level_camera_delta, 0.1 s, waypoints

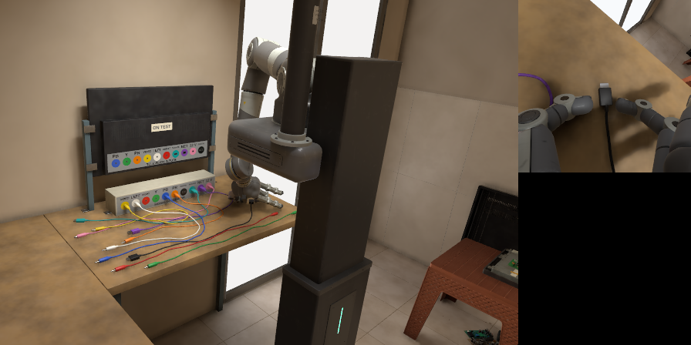R 20 662 1531, 19 74 65, 98 -15 -12, 30, tips 0 -28 158, 30 125 157, 0 25 160, -30 125 157. Base. Camera 675, 3 33 94, 100 -8 0

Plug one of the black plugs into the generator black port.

R502502498500497500491t500505500i500501499m500495500r500500500 B500500500
